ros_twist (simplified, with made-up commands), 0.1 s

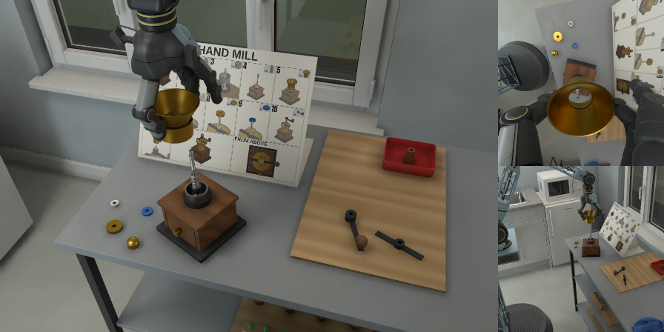R 707 34 282, 1 0 -100, 98 -17 1, 60, tips 0 -45 175, 30 94 177, 0 38 171, -30 94 176. Base. Camera 107 -351 769, 70 28 -66, 35 -94 -3

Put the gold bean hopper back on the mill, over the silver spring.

twist: {linear: {x: -0.023, y: -0.055, z: -0.040}, angular: {x: -0.07, y: -0.01, z: -0.41}}
gripper: {position: 0.045}
thumb: {thumb_x: 0.000, thumb_y: 0.000, thumb_z: 0.000}
index: {index_x: 0.000, index_y: 0.000, index_z: 0.000}
middle: {middle_x: 0.000, middle_y: 0.000, middle_z: 0.000}
ring: {ring_x: 0.000, ring_y: 0.000, ring_z: 0.000}
cmd_vel: {linear: {x: 0.000, y: 0.000}, angular: {z: 0.00}}
